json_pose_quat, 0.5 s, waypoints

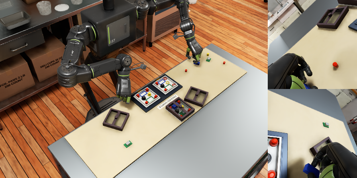R 393 -190 59, -14 2 -99, 81 -58 -12, 5, tips 18 32 106, 19 60 108, 6 44 64, -10 42 58, -22 41 52. L 406 335 53, 0 0 -100, -100 9 0, 13, tips 18 -27 106, 17 -66 108, 7 -43 74, -10 -40 66, -22 -40 59. Base. Camera 1146 -780 1122, -53 45 -72, 65 76 0
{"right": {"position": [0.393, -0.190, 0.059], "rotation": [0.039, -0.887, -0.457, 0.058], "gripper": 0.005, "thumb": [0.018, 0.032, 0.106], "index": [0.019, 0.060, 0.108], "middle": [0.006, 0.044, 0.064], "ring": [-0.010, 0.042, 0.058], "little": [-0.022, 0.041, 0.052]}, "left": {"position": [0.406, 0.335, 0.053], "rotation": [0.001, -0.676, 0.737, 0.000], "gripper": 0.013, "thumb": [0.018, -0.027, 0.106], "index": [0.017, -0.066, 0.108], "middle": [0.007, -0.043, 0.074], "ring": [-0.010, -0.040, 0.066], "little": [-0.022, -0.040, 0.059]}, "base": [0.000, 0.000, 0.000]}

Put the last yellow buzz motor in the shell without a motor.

{"right": {"position": [0.398, -0.119, 0.062], "rotation": [0.036, -0.784, -0.615, 0.080], "gripper": 0.000, "thumb": [0.018, 0.034, 0.105], "index": [0.019, 0.055, 0.106], "middle": [0.006, 0.044, 0.065], "ring": [-0.011, 0.042, 0.058], "little": [-0.021, 0.041, 0.052]}, "left": {"position": [0.410, 0.457, 0.043], "rotation": [0.000, -0.700, 0.714, -0.001], "index": [0.017, -0.067, 0.108], "middle": [0.007, -0.043, 0.073]}}
